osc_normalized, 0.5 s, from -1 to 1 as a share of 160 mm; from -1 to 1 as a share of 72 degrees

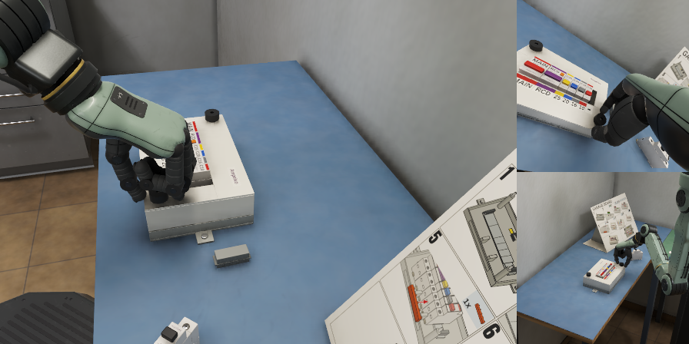R 133 -421 81, 0 0 -100, 52 -85 0, 18, tips 19 30 149, 20 82 150, 8 52 90, -13 48 80. Base. Camera -196 -732 451, 71 35 -61, 46 -89 3

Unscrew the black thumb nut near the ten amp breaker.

[0.000, 0.002, 0.001, -0.002, -0.003, -0.260, 0.70, 0.000, 0.000, 0.000, 0.000, 0.000, 0.000, 0.000, 0.000, 0.000, 0.000, 0.000, 0.000, 0.000, 0.000, 0.000]
